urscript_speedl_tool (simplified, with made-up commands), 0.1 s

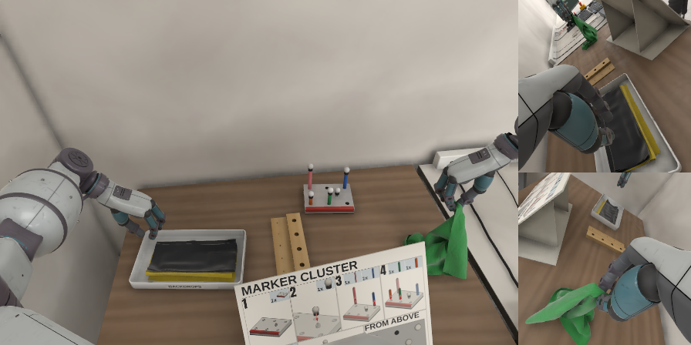R 457 714 650, 0 100 0, -99 1 11, 0, tips 22 51 152, 31 69 154, 6 67 153. L -352 755 631, 4 100 5, -100 4 0, 11, tips 21 -42 153, 30 -74 155, 6 -73 154. Base. Camera 931, -4 66 75, 100 6 0

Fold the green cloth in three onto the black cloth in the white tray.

right: speedl(in_tool([0.000, 0.031, -0.133, 0.00, 0.00, 0.00]), a=5)
right: rq_move(255)
right: set_thumb([0.000, 0.000, 0.000])
right: set_index([0.000, 0.000, 0.000])
right: set_middle([0.000, 0.000, 0.000])
left: speedl(in_tool([-0.007, -0.032, -0.071, 0.06, 0.04, -0.08]), a=5)
left: rq_move(224)
left: set_thumb([0.005, 0.013, 0.001])
left: set_index([-0.001, -0.011, -0.002])
left: set_middle([0.000, 0.000, 0.000])
set_base([0.000, 0.000, 0.00])
